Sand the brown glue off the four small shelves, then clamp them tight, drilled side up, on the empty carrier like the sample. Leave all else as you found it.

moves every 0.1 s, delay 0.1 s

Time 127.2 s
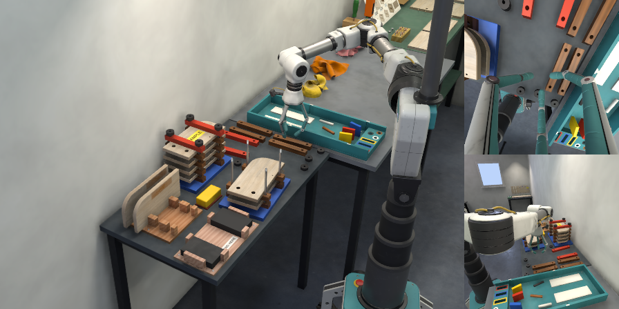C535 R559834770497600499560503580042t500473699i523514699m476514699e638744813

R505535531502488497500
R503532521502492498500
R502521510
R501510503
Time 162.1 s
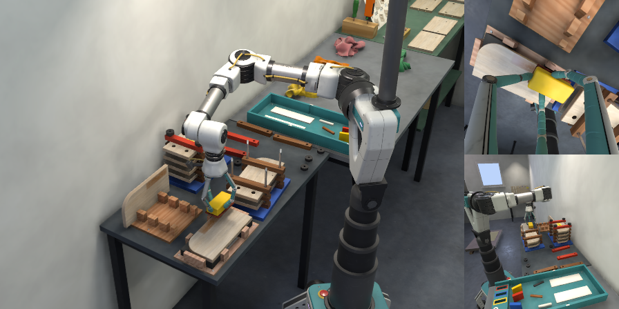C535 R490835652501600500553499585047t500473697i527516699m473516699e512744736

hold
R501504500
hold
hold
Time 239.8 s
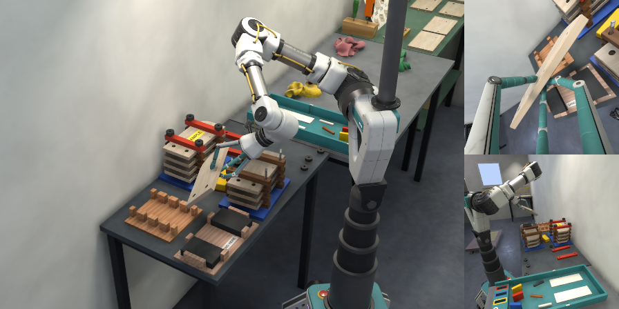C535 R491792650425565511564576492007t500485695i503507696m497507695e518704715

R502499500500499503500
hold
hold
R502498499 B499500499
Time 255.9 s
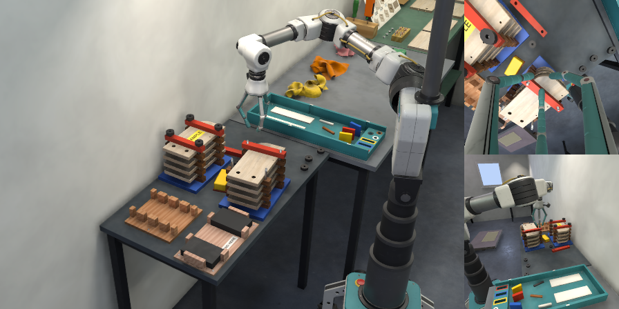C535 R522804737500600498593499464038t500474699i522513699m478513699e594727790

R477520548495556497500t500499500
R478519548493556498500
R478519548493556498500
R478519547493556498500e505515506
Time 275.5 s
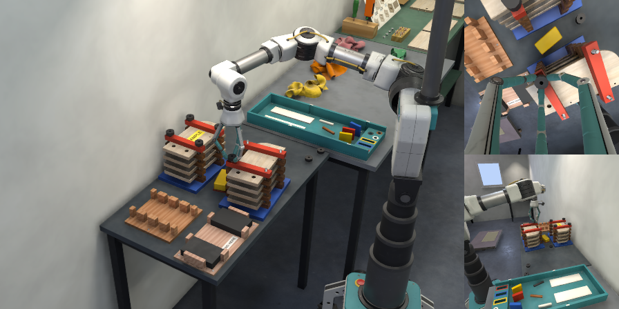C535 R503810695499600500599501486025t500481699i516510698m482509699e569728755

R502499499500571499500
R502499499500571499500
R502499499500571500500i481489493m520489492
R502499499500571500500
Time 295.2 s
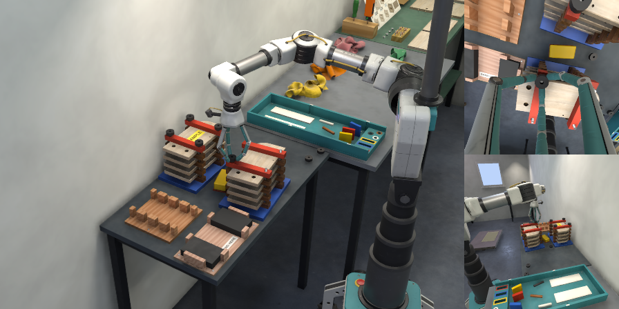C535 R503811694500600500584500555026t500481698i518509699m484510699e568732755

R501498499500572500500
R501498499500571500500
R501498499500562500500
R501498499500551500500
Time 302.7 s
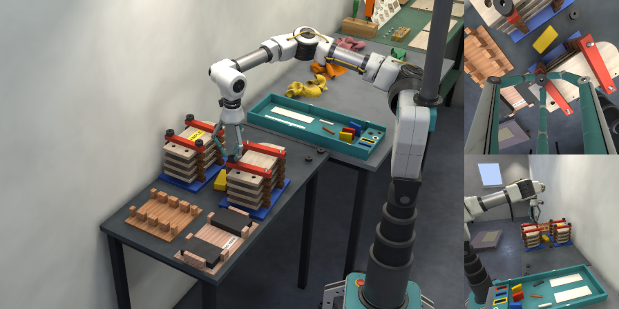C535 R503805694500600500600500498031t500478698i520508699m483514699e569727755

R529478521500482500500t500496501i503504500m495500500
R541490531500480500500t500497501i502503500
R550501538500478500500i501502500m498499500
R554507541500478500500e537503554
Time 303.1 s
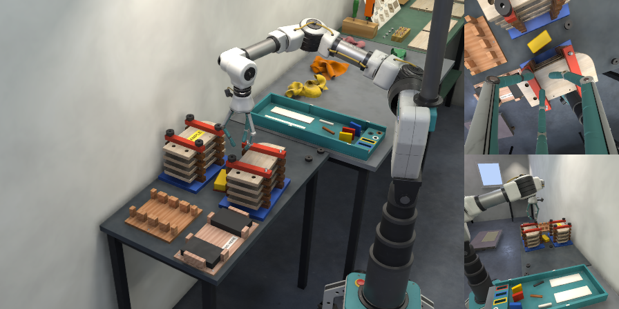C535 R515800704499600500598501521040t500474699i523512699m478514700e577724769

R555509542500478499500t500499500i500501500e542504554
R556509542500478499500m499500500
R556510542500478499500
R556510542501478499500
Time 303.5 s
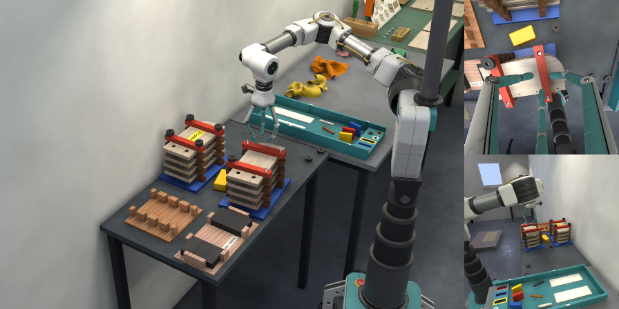C535 R534804720499600500589501546041t500473699i523513699m477514700e592726788

R556510542501478499500
R556510541501478499500
R556510541500478499500
R556510542500478499500e567515534
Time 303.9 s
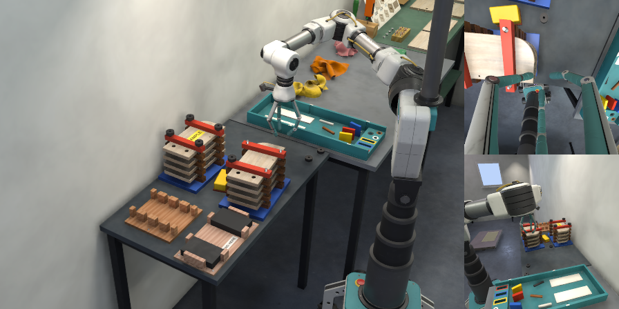C535 R553808735499600500573501568041t500473699i523513699m477514700e611731803

R556510542501478499500
R555511541501477499500
R551517537501477499500
R544527533500476499500
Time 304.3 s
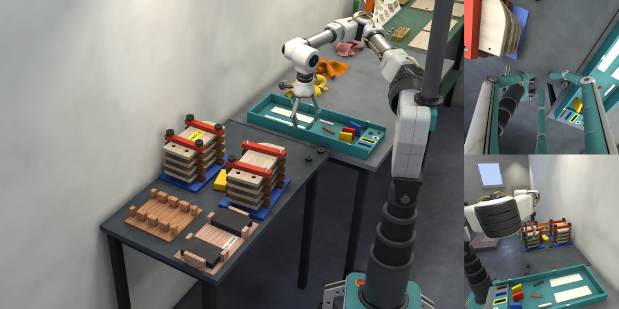C535 R572812750499600500552500585041t500473699i523513699m477514700e636738812

R531541523500477499500
R518553513501477499500
R508562504501478500500
R503564500501478500500e498513501
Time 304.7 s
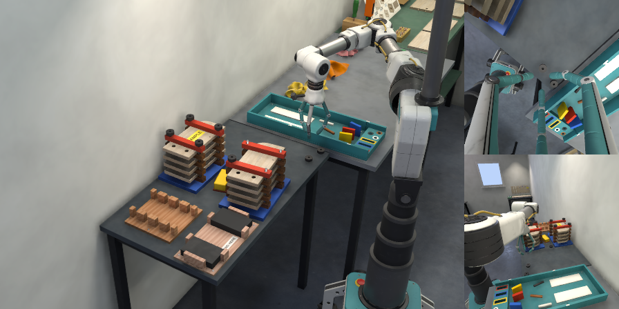C535 R580830757500600500526500596041t500473699i523513699m477514700e646745815

R501558499500481500500e494511500
R501547499500485500500e492508499
R501529499500491501500
hold
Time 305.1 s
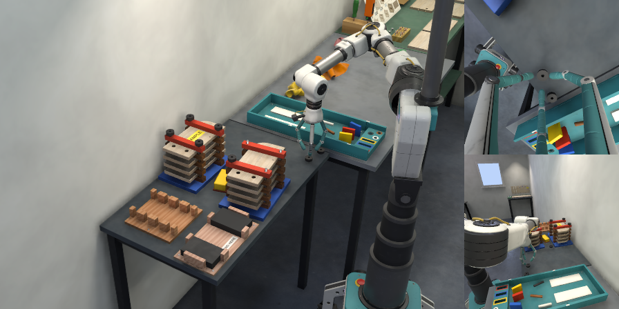C535 R580847757500600500507500600041t500473699i523513699m477514700e642748814

hold
hold
R500499499500500500500
hold
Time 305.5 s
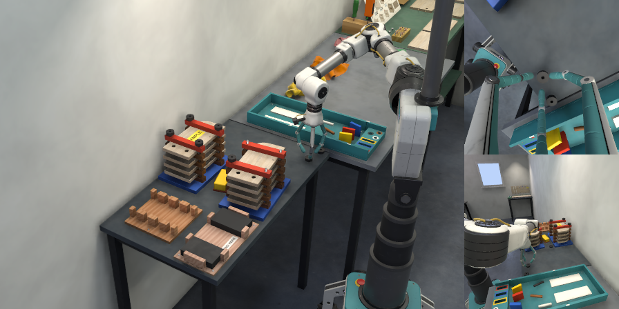C535 R580848757500600500506500600041t500473699i523513699m477514700e643748814

hold
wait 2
R500504499
R500509500
R500514501
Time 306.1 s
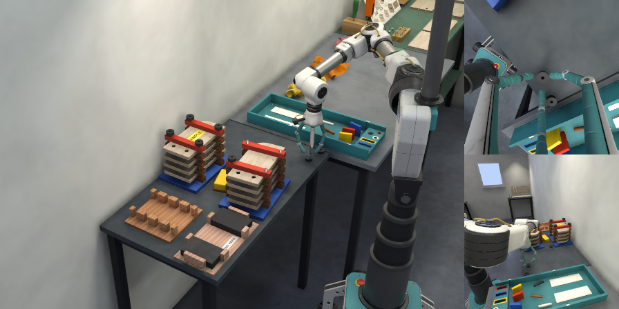C535 R580849757500600500506500600041t500473699i523513699m477514700e642749814

R500515500t500502500i498499500m502498500
R500513500t500508500i493496500m507496500
R500509499t500511500i490495500m510494500
Rt500502500i499500500m501499500
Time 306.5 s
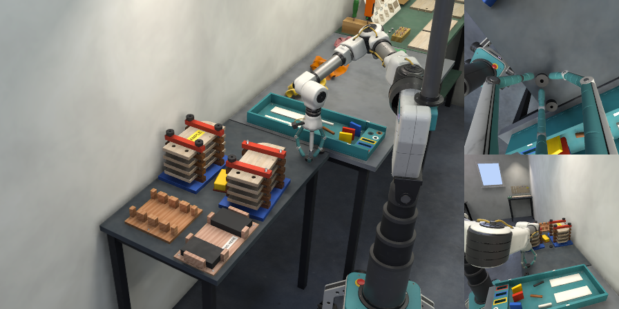C535 R580854758500600500506500600031t500478699i519511699m481511700e641750814

Rt500503499i495497498m506497498
Rt500507497i490494496m511494495
R501498499500498500500t500510497i487492496m514492495
R501489499500493500500
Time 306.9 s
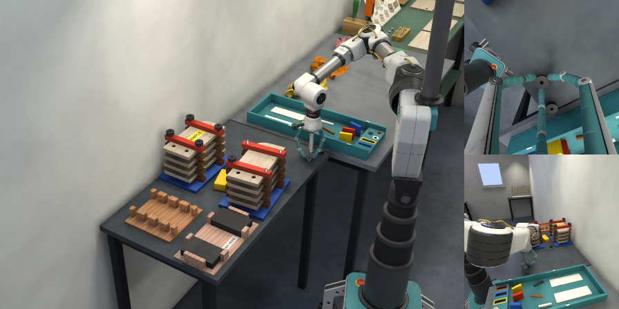C535 R580855758500600500506500600027t500480699i517510699m483510699e641750814

R500478497500485500500m512493496
R495463492500474500500
R490454485501465500500
R481450475501458500500e476483496
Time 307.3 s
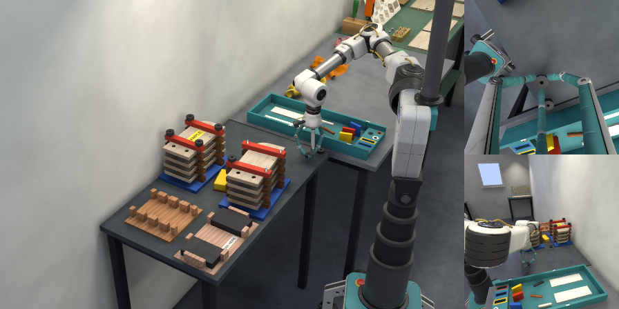C535 R579847757500600500485500599027t500480699i517509699m483510699e641748814

R474451467500455500500e463480492
R469453461500454499500e453478489
R467454458500454499500e450476484
R467455456500453500500
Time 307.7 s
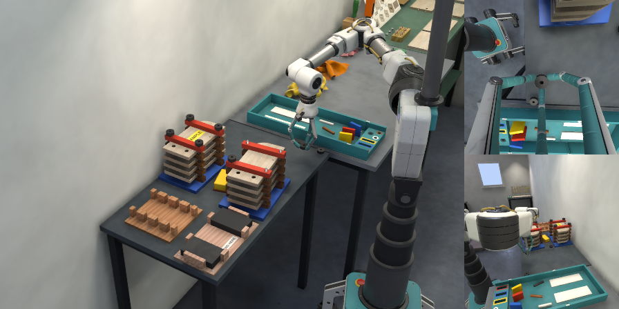C535 R570830746500600500436500577027t500480699i517509699m483510699e625740810

R466455456500454500500
R468457457500455500500
R468458458500456500500
R468458458500456500500e461481474
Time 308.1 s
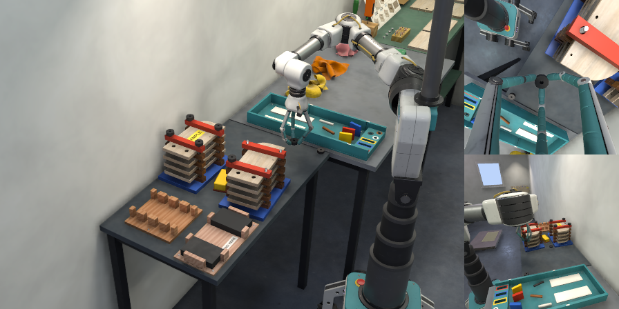C535 R558815731500600500405500532027t500480699i517509699m483510699e607732801

R468459458500455500500e462481471
R470465460500454500500e465485471
R474475464500455500500e470491474
R481491474500460500500e478501482
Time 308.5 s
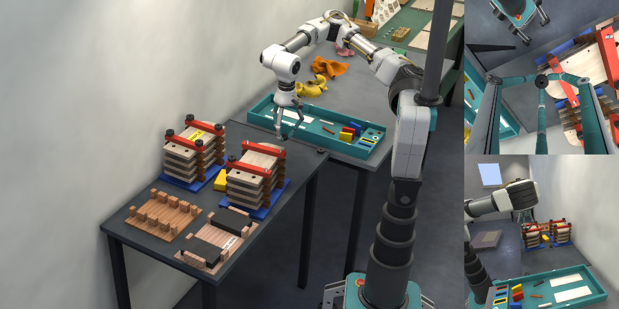C535 R547802717500600501402500478027t500480699i517509699m483510699e594726789

R488504483500468501500e486505489
R494508492500480501500
hold
Ri487493495m511492496
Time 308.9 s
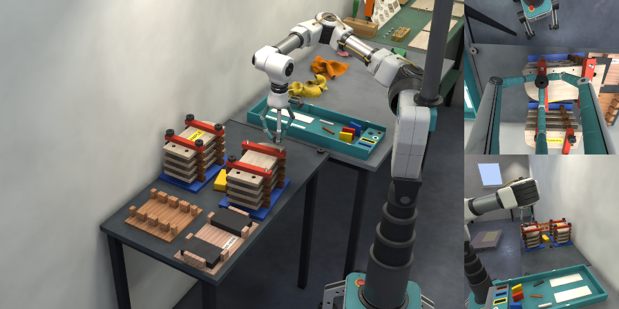C535 R543803711500600501416500446027t500480699i517509699m483510699e590727786

R501500498
hold
hold
hold
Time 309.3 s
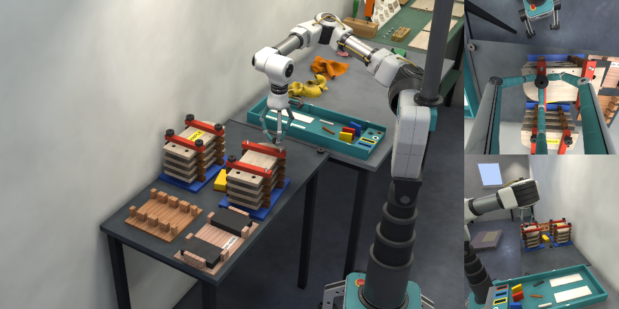C535 R543803711500600500416500445026t500480699i517510698m483509699e590727786

R501499499
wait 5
R501499498500499500500
hold
hold
hold
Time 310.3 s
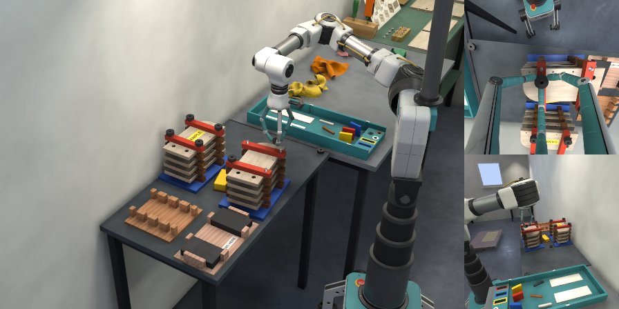C535 R543803711500600500417500444026t500480699i517510698m483509699e590728786

R505502496500496500500
R509504494500492500500
R512506493500490500500i489493496m512494496
R511506493500490500500
R508506495
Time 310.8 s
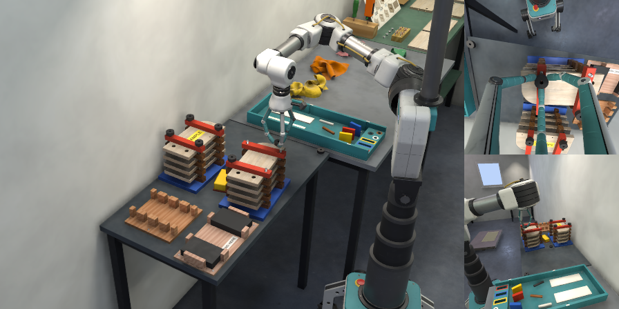C535 R546805710500600500422500437026t500480699i517509698m483510699e589729786

R504506497
R502506498500499500500
R501507499
R501507499
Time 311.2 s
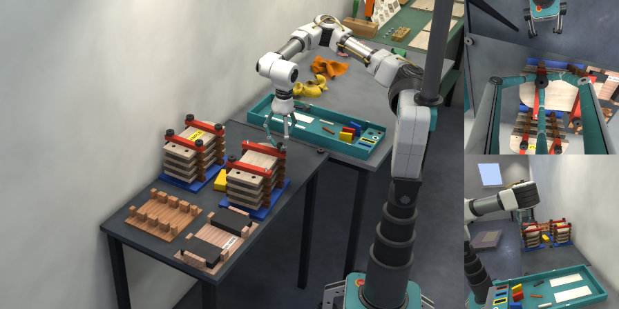C535 R547807709500600500425500434027t500480699i517509699m483510699e589730786

R501507499
R501505499
hold
hold
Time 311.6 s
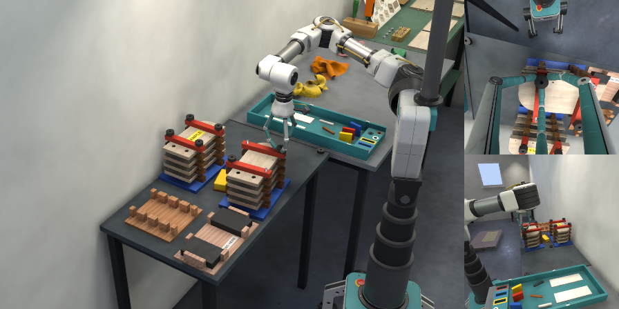C535 R547810709500600500425500434026t500480699i517509698m483510699e589731786

R501500498500515500500t500511497i485492495m514491496
R501500498500532500500t500514495i482490493m518489494e502497501
R501500498500550500500i481490493
R500500498500562500500i481489493m518488493
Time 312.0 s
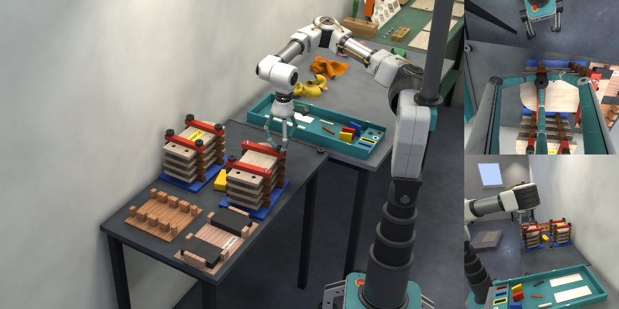C535 R547810709500600500412500452026t500481698i517509698m483510699e589730786

R500500498500568500500e502493500
R500499498500570500500
R501499498500571500500
R501500498500571500500e503493501
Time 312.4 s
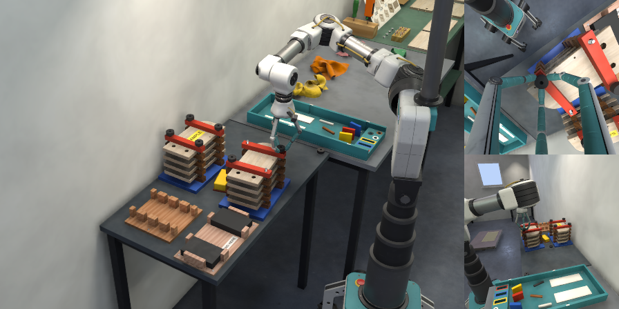C535 R547810709500600500405500530026t500481698i516509698m483510699e589728786

R501500499500571500500
R501499499500571500500
R501499499500571500500e503491499
R501499499500571500500
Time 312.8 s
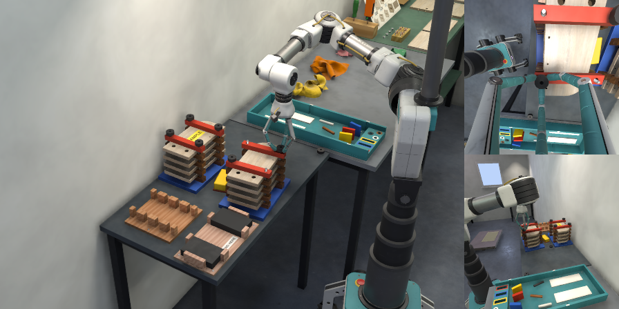C535 R547810709500600500460500592026t500481698i517509698m483510699e590725785

R501499498500571500500
R501500498500571500500
R501499498500571500500e503491499
R501499498500571500500
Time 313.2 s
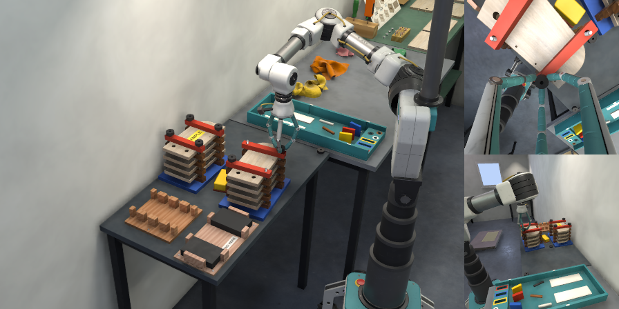C535 R547810709500600500543500590026t500481698i517509698m483510699e590721784

R501499498500571500500
R501499498500571500500e503489498
R501499498501571500500
R501499498501571500500
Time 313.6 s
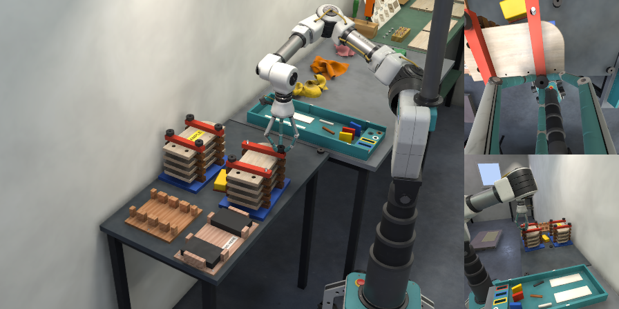C535 R547810709500600500596500527026t500481698i517509698m484510699e591717783

R501499498500571500500i480491492e503488496
R501499499500571501500
R501499498500571501500
R501499498500571500500
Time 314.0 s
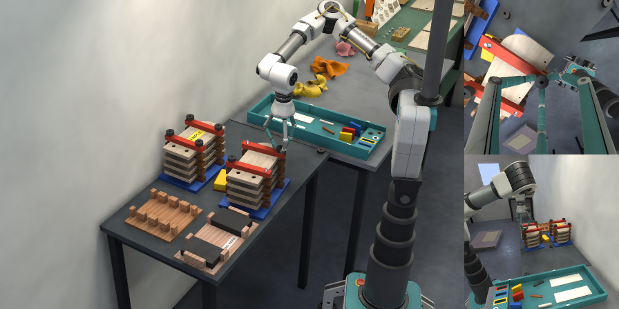C535 R547810709500600500584500445026t500481698i517509698m484510699e592712781

R501499498500571500500e503487495
R501499498500571500500
R501499498500571500500e504483493
R501499499500567500500
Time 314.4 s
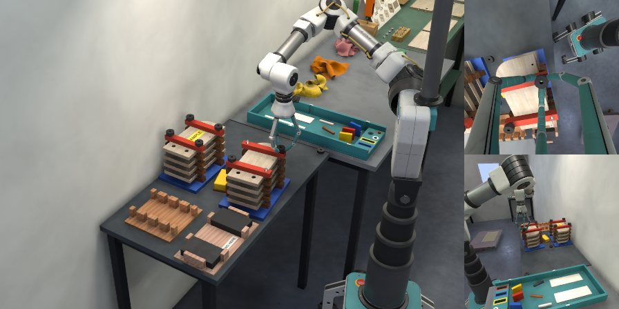C535 R547810709500600500514500401026t500480698i517509698m483509699e592707779

R501499499500547500500
R501499498500525500500
hold
hold
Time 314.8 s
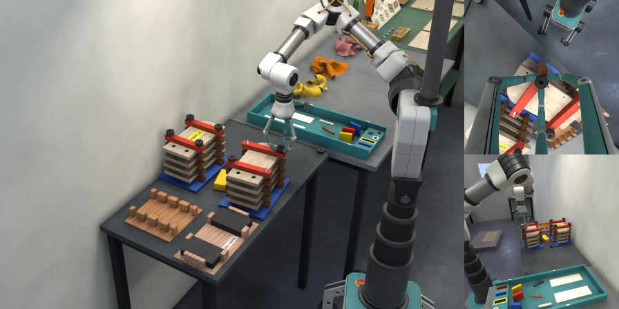C535 R547810709500600500463500407026t500480698i516509698m483509699e593704777

hold
R501499499500497500500t500511497i486493495m514492495
R501499499500491500500t500504499i495498499m505497499
R501499499500471500500t500499500i501500500m499500500
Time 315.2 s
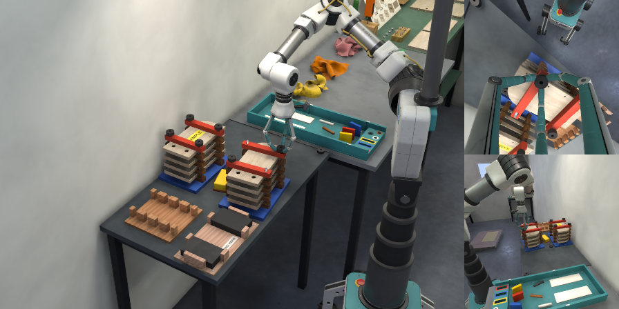C535 R547810709500600500464500407026t500480698i516509698m483509699e593704777

R500499499500450500500t500499500i501500500m499501500
R500500499500435500500t500498500i502500500m499501500e498516508
R500499499501429500500t500498500i502501500m499502500
R501499499501427500500t500498500i502501500
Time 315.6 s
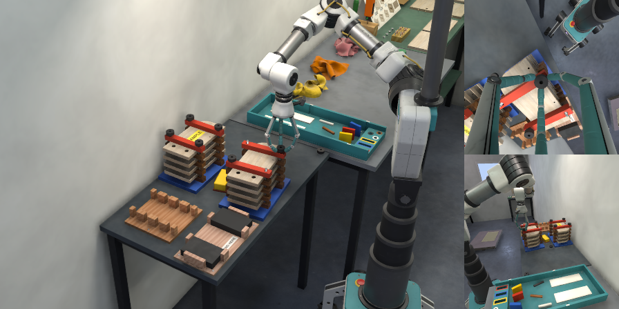C535 R547810709500600500521500402031t500477698i518511698m480510699e592709780

R501499499500426500500t500499500m499501500
R501499499500426500500t500499500i503501500m497502500e500517510
R501499499500426500500t500498501i503501501
R500499499500426501500i502501501m498502500
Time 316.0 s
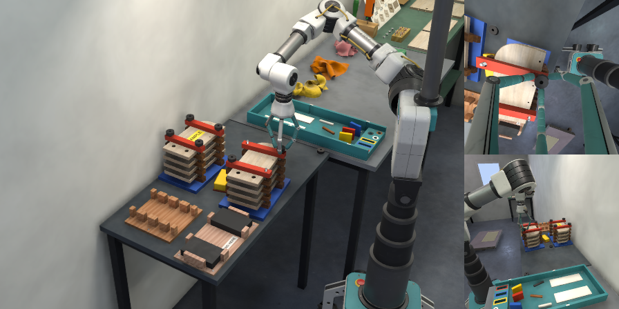C535 R547810709500600500589500455036t500476698i521512699m478512699e591715782

R501499499500427500500t500498501i501501501e500514507
R500499499500427500500i501501500
R501499498500427500500
R501499498500426500500e500512506
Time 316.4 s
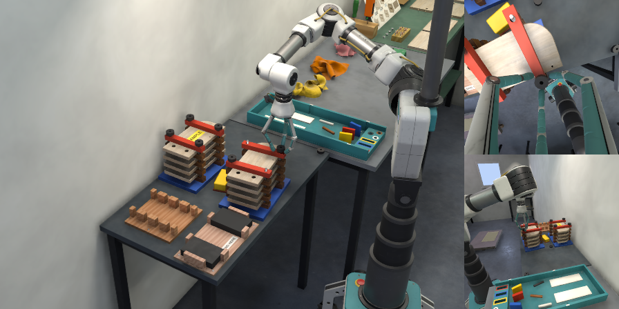C535 R547810709500600500592500540040t500474700i523513699m477513699e591719784

R501499499500426501500
R501498499500426501500
R501499499500427500500e500511504
R500499499500427500500
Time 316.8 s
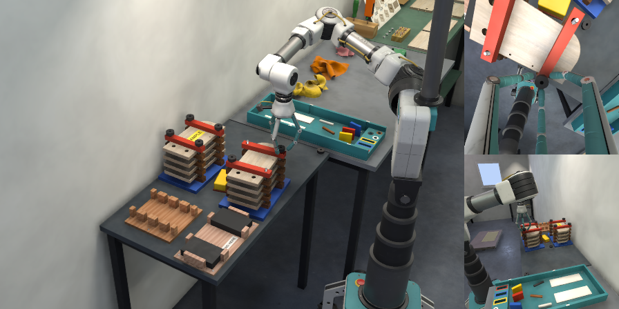C535 R547810709500600500527500596041t500474700i523513699m477513699e590723785

R500499499500427500500
R501499499500426500500e500510503
R501499499500426500500
R501499498500426500500
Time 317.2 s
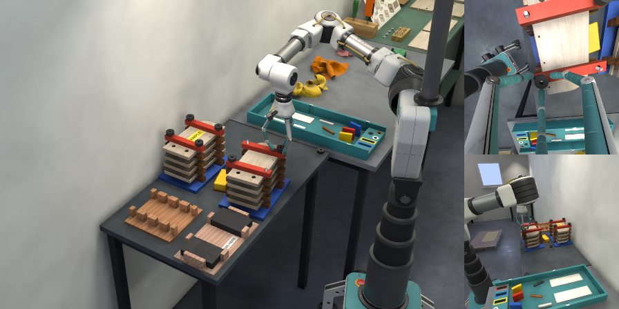C535 R547810709500600500442500582041t500474700i523513699m477513699e590726786

R501499498500426500500e500510503
R501499499500427500500
R501499499500427500500e501507503
R501499499500427500500
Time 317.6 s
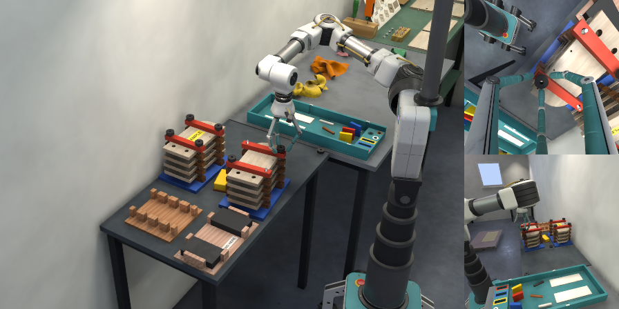C535 R547810709500600500400500507041t500474700i523513699m477513699e589730786

R500498499500430501500
R501499498500451500500
R501499498500474500500
hold
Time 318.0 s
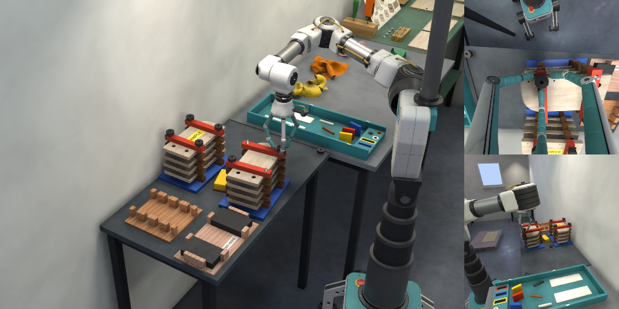C535 R547810709500600500421500439041t500474700i523513699m477513699e589732787

hold
hold
R501499499501503500500t500503500i498499500m502499500
R501499499501509500500t500509500i493496500m507496500
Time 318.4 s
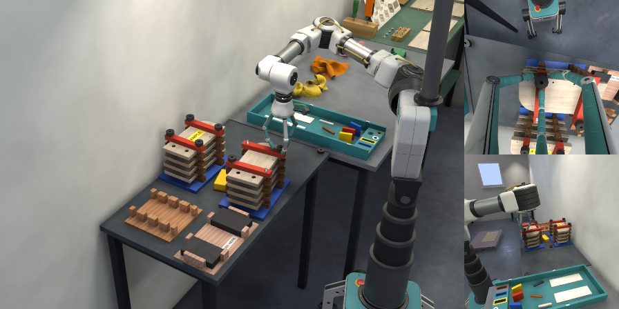C535 R547810709500600500423500436041t500474700i523513699m477513699e589732787

R501499499500529500500t500512500i490494500m510494500e502495500
R501499499500550500500t500505500i491495500m509495500
R500499499500565501500t500503499i497499499m503498499
R500500498500571501500t500509496i489494495m510493495e503493501
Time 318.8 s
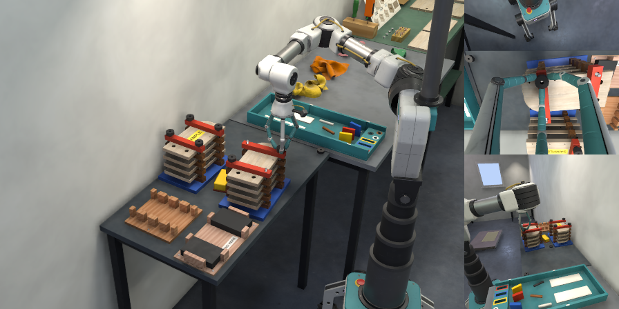C535 R547810709500600500405500470028t500480700i518510701m483511701e589730786

R501500498500573500500t500516494i481491492m517488492
R501499498500574500500t500518494i479489492m519487492
R500498499500574500500i479490492e503492500
R500498499500574500500m519487492
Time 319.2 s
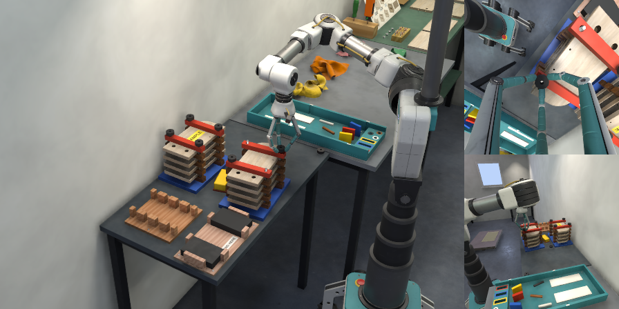C535 R547810709500600500416500554026t500481699i517509699m484510699e590727786

R500498499500574500500
R500498499500574500500e504490501
R501498499500574500500
R501498499500574500500
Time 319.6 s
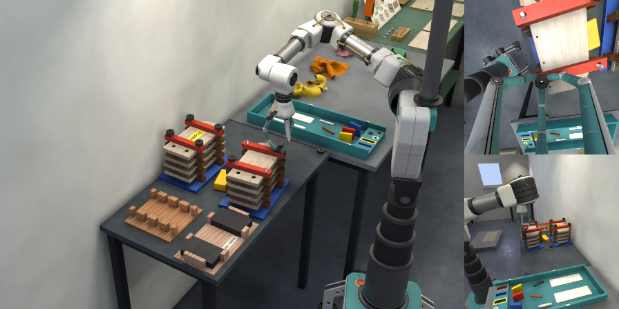C535 R547810709500600500489500599026t500481699i517510699m483510699e590724785

R501498499501574500500e503489499
R501498499501574500500
R501498499501574500500
R501498499500574500500e504489499
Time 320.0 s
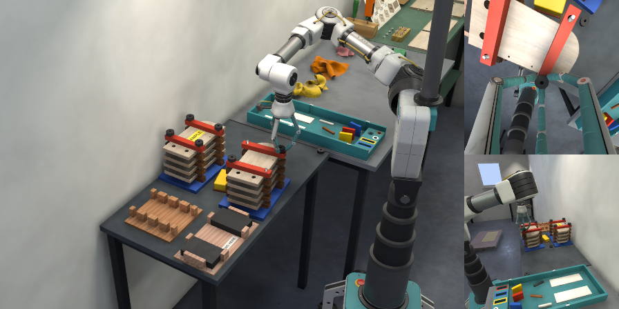C535 R547810709500600500570500571026t500481699i517510699m483510699e590720784

R501498499500573501500
R501498499500573500500
R501498499500574500500e503489497
R501498499500574500500
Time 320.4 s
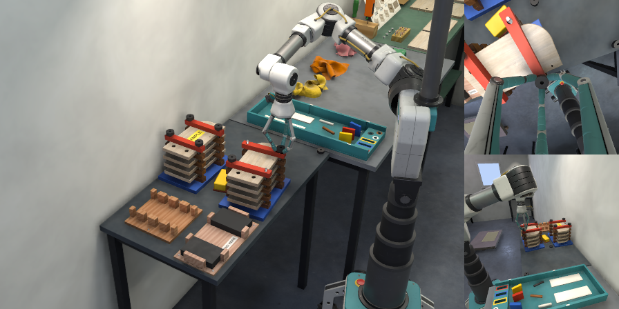C535 R547810709500600500600500491026t500481699i517510699m483510699e591716783

R501498498501574500500e503484495
R501498498500574500500
R501498498500574500500
R501498498500573500500e503485494
